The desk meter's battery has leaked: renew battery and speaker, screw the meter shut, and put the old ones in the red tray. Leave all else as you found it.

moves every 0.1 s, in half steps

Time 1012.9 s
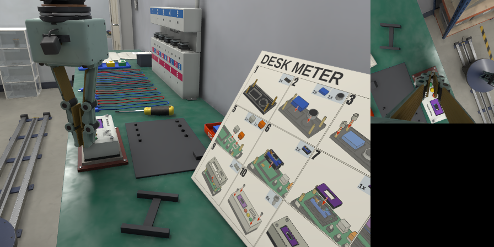C523 R446566386500600500404500526008e378387408

R492500503500578500500
R493500505501578503500
R493500505501578503500
R495500506502578501500
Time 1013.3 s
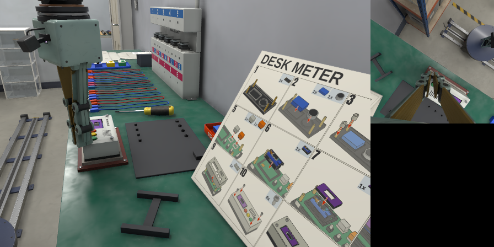C523 R444566387500600500436500576008e378386408

R496500507500576500500
R497500505500550500500
R498500504502518501500
R500500500502502501500
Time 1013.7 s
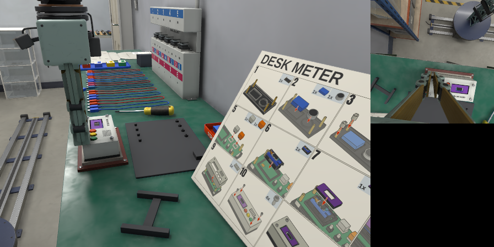C523 R444566388500600500469500595008e378386409

hold
R500500500500500500507
hold
hold
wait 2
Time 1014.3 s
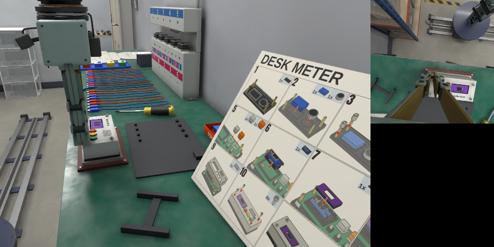C523 R444566388500600500469500595008e378386409

hold
R500500500500498500500
R501500498500472500500
R503500495500440500500
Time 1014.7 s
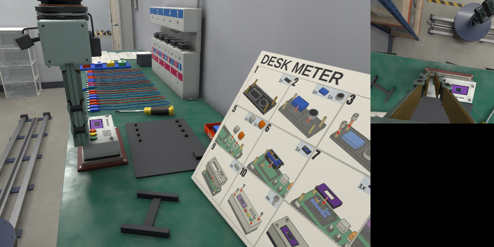C523 R444566388500600500460500592015e378386409

R504500493500426500500
R506500492500422500500
R507500495500422500500
R507500495500422500500
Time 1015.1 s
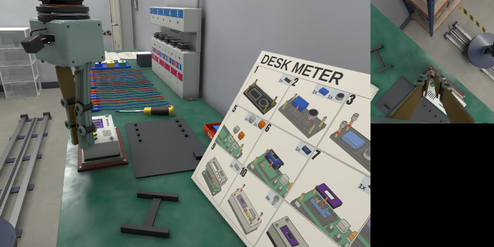C523 R445566386500600500416500555015e378387408

R509500496500420500500
R510500498500420500500
R509500500500420500500
R507500499500420500500
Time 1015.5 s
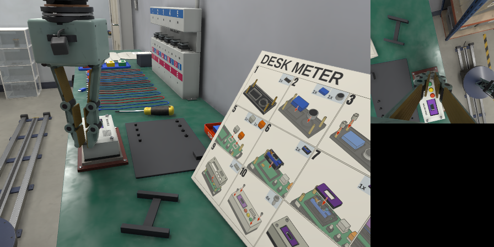C523 R447566386499600500400499496015e379388408

R508502502501420498500
R507502504501434498492
R504500502498466499500
hold
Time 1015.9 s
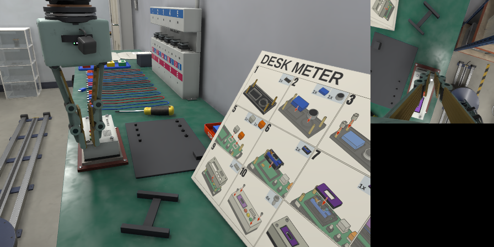C523 R448566386500600500412500452014e380388408

hold
hold
hold
R498500499502516501500
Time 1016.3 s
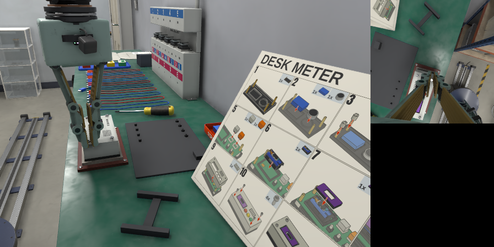C523 R448566386500600500411500454007e380388408

R494500499502548501500
R492500498500574500500
R489500499498582499500
R491500500500582500500
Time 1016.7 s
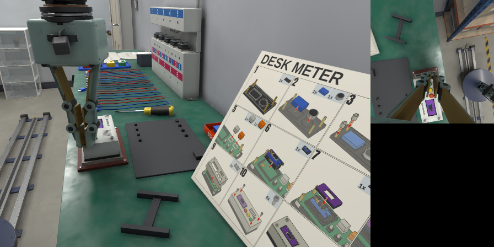C523 R446566386500600500400500507007e379387408

R492500503502580501500
R492500503502578501500
R492500503499578502500
R493500505499578502500
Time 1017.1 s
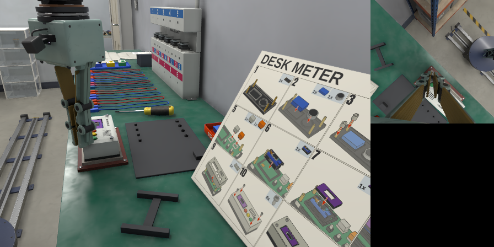C523 R445566386500600500422500562007e378387408

R495500506500578500500
R495500506502578501500
R496500507502572501507
R497500505502544501500
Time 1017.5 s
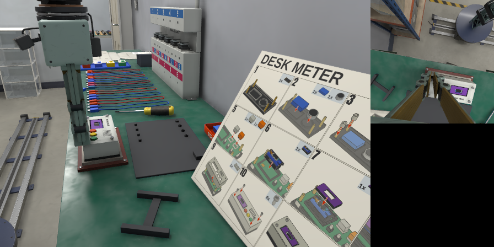C523 R444566388500600500466500594007e378386409

R499500502500514500500
R500500500500502500500
R500500500500494500500
R502500496500466500500
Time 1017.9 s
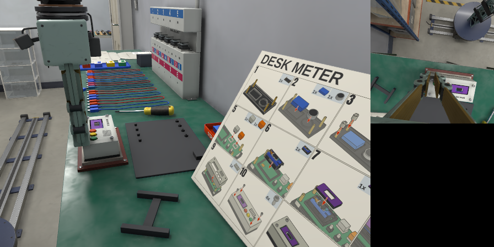C523 R444566388500600500464500593015e378386409

R504500493500436500500
R505500494500424500500
R505500494500422500500
R507500495500422500500
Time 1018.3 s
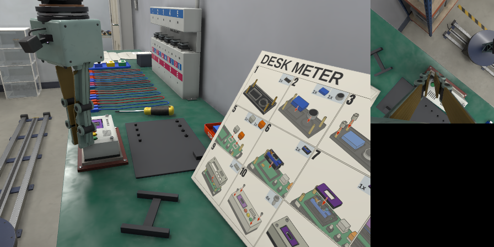C523 R445566386500600500419500559015e378386408

R507500495500422500500
R508500497500420500500
R510500498500418500500
R510500498500420500500
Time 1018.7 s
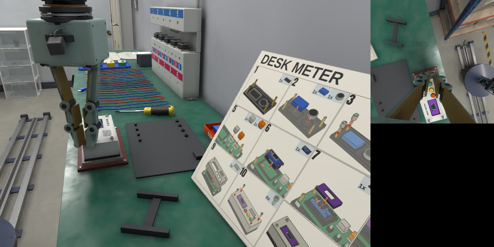C523 R447566386500600500400500500015e379387407

R509500500500420500500
R508500502500420500493
R505502503500440500500
R502500501498474499500
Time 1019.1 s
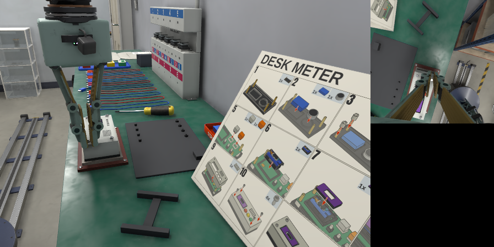C523 R448566386500600500412500453008e380388408

hold
R500500500
R498500499502522501497
R494500499502556501500
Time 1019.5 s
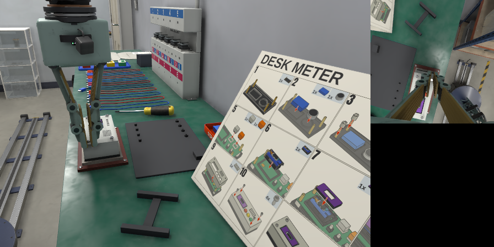C523 R448566386500600500407500464007e380388408

R492500498500576500500
R491500500500582500500
R491500500500582500500
R490500502500580500500
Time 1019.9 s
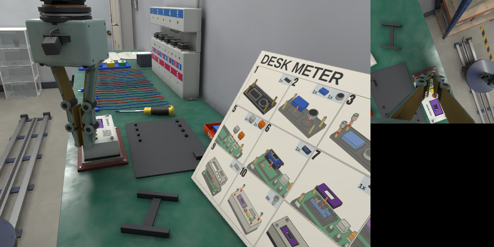C523 R446566386500600500403500525007e379387408

R492500503500580500500
R494500504500578500500
R493500505502578501500
R495500506502578501500
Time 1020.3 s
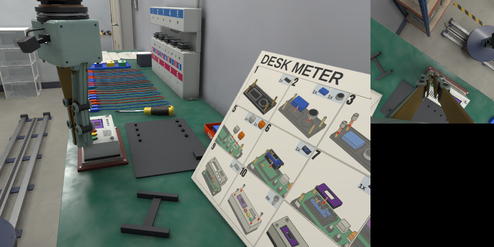C523 R444566387501600500435500576007e378386408

R494500508502578501500
R496500507499568502507
R498500504499538502500
hold
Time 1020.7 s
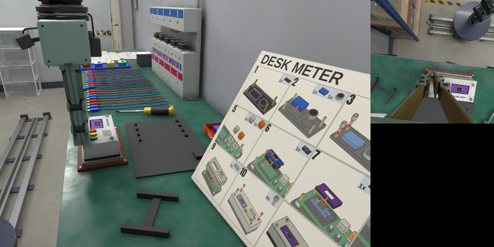C523 R444566388500600499469501595007e378386409

hold
hold
hold
hold
hold
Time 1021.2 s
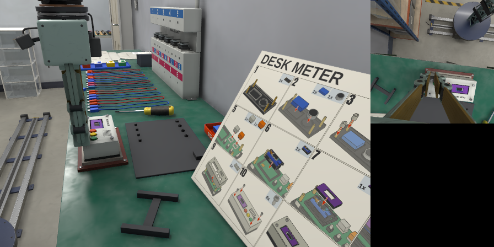C523 R444566388500600500468500595014e378386409

R500500500500490500500
R502500496500460500500
R504500493500434500500
R505500494500424500500
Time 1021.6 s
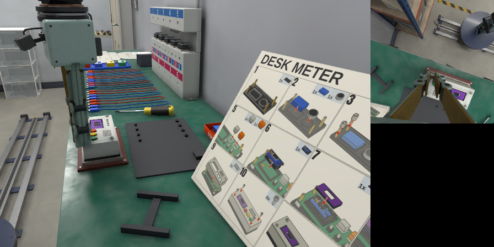C523 R444566387500600500444500583014e378386409

R505500494500422500500
R507500495500422500500
R507500495500420500500
R508500497500420500500
